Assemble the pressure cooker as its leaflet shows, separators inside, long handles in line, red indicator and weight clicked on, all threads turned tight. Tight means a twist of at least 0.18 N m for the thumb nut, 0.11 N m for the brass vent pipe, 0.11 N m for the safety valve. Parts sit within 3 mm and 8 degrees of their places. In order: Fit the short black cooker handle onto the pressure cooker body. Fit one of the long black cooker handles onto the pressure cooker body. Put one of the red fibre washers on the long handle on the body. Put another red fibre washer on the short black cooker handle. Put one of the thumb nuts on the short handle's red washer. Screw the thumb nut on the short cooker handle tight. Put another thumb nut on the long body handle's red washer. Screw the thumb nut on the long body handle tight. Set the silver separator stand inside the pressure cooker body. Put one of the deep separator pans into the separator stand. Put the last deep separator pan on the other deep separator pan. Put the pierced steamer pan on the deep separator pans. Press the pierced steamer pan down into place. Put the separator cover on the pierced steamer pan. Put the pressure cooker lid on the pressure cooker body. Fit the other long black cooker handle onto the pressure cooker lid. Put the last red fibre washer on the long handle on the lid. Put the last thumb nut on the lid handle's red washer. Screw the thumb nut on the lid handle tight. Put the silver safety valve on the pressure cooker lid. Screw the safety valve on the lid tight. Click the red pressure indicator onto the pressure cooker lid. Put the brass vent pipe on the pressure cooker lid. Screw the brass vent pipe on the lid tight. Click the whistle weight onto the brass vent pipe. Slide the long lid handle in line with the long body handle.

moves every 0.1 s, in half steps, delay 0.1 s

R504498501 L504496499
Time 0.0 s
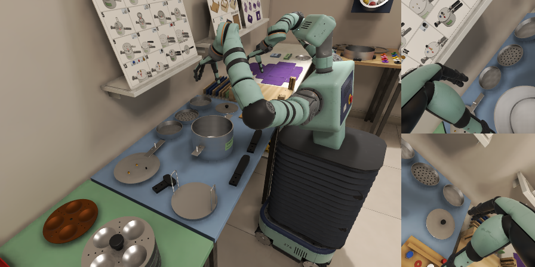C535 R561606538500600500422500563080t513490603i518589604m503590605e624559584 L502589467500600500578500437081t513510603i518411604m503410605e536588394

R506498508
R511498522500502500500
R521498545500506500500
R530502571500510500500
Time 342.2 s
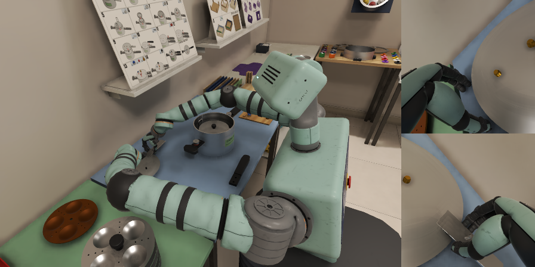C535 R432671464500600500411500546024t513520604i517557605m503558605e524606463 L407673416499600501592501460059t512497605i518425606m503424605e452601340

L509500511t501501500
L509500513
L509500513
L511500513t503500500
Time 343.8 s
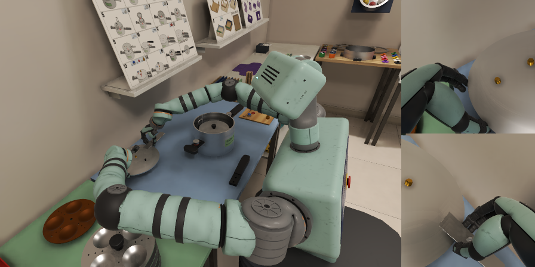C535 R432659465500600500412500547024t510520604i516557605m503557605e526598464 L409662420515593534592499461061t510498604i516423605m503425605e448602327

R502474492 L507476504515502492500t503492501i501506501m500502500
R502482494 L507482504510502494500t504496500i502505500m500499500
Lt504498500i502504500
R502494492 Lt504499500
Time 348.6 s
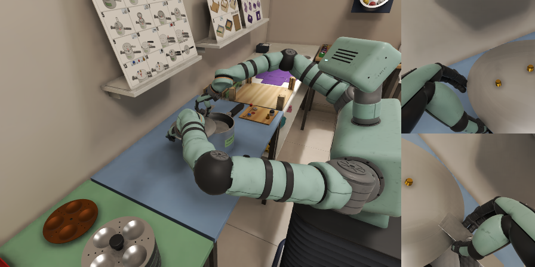C535 R495635483500600500412500547024t513520605i517557605m503558606e588581492 L472639439519589541591499460059t508496604i515423605m503426605e501590338

Lt505499500
Lt505500500
Li502502500
R504494495
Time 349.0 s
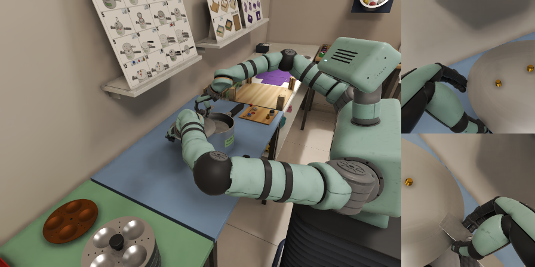C535 R495636483500600500411500547024t513520605i517557605m503558606e588581492 L472639438519589541591498460060t508496604i515423605m503425605e501590338

R505494495 L509494505
R509494498499500502500 L512494508
R514494502t503522493 L517492513500502500500
R523490506500502500500 L524488519500504500500
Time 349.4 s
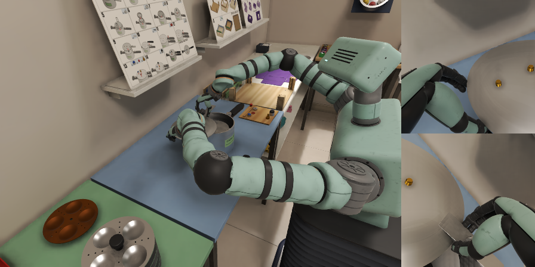C535 R497635484500600500412500547024t513520605i517557605m503558606e590581493 L473639440520589540591498459060t508497604i515423605m503425605e501590339

R533486509500504500500 L533486524500506500500
R542484514499504502500 L540484528502508501500
R547482517498506499500 L543480533502508501500
R549482520498506499500 L544480535500508500500
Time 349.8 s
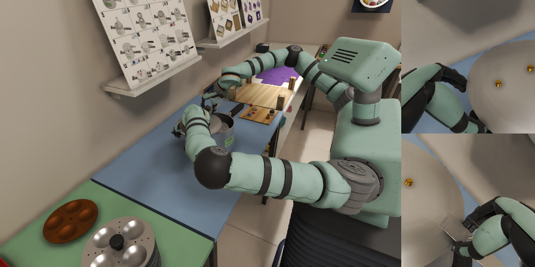C535 R506633489499600500414500551024t512520605i517557605m503558606e597578498 L481636446522589540589498455060t508497604i515423605m503425605e502589342

R549482520500506500500 L546480536500508500500
R549486520500506500500 L547484534502508501500
R547490517500506500500 L545488533502508501500
R544494514500506500500 L541494530500506500500
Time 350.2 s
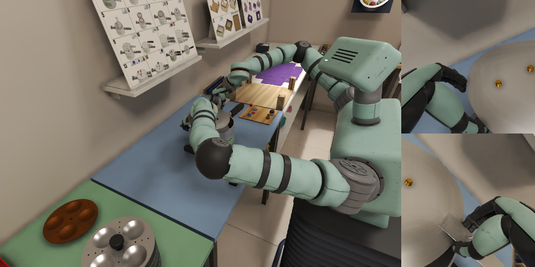C535 R515631493499600500417499555024t512520605i516557605m503558606e607576502 L488635452523589539587499451060t508497604i515423605m503425605e502587348

R537500510 L536498527500506500500
R527502507499502498500 L528502520500506500500
R518502503 L519502514502504501500
R511500499500502500500 L514500508
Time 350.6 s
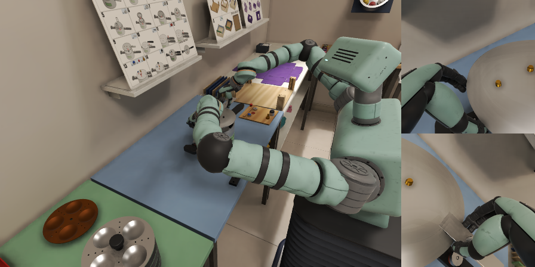C535 R522633497500600499418500557024t512520605i516557605m503558606e613576504 L493636456524589538586499448060t508497604i515423605m503425605e503588352

hold
R502496494 L508496502500502500500
hold
hold
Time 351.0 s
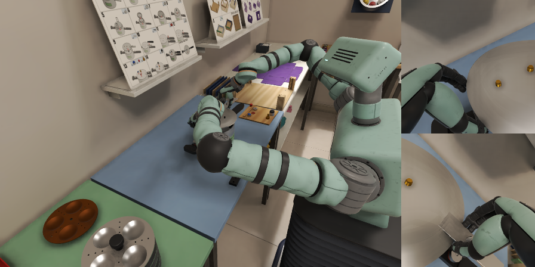C535 R522633497500600500419500558024t512520605i517557605m503558606e613576505 L494636456525589538585498448060t508497604i515423605m503425605e503588352

R500498494 L506496502495502505500
R500502492 L505498504487502511500
R500506494500500500500 L507502506484502512500
R500508494 L507506506484502512500
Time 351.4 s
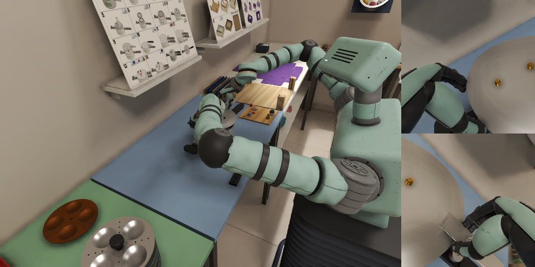C535 R522634497500600500419500559024t512520605i517557605m503558606e613577505 L493638456520593530585499447060t508497604i515423605m503425605e504586356

R498508493 L505504505484502512500
R498506493499500502500 L505504505484502512500
R500502494 L505500505484502514500
R500500494500500500500 L507496504484502512500
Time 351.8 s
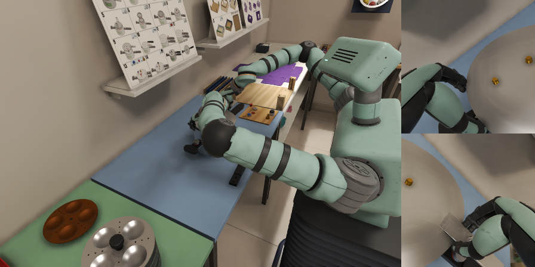C535 R522637497499600500419500559024t512520605i517557605m503558606e612578505 L493640457511598518584500446060t508497604i515423605m503425605e507583362

R498500493 L507496504492502508500
R498500493 L506498502497500503500
R498498491t505521493m500491496 L504498501
L504496499
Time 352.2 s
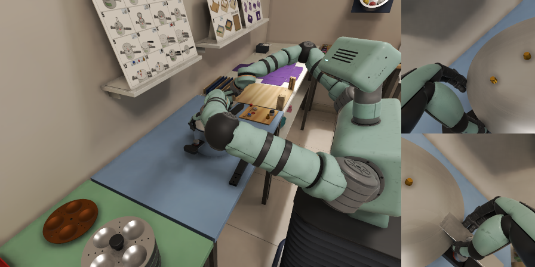C535 R522638497500600500420500560024t512520604i516557605m503558606e612578505 L492641457508599513585500447061t508497604i515423605m503425605e508582364

R500498492 L506496500t505498501i502505501m500503501
R500498492 L508498500
R500500494 L508500500
R500500494 L508500502
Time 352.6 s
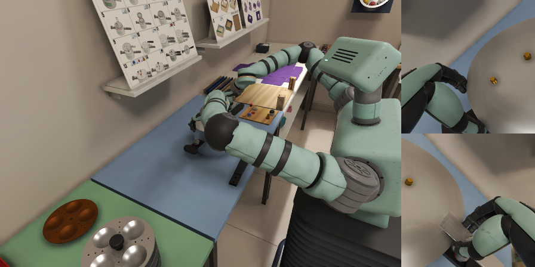C535 R522639497500600500420500559024t512520604i516557605m502557605e611578505 L493641457508599513585500447059t508497604i515423605m503428606e508582364

R500500494 L508500502
R500500494 L508500502
L508500502
R500500494 L506500502
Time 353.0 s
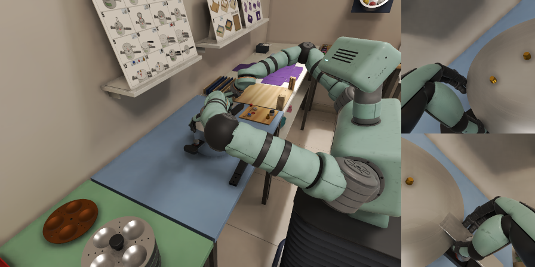C535 R522639497500600499420500559024t512520604i516557605m502557605e611579505 L493642457508599513585500447059t508497604i515423605m503428606e508582365

R501500496 L504500499
R503500497 L505500497
R504498499 L503500497
R504498501t503516496i500489497m501494498 L501498496t504499500i502502500m500497499
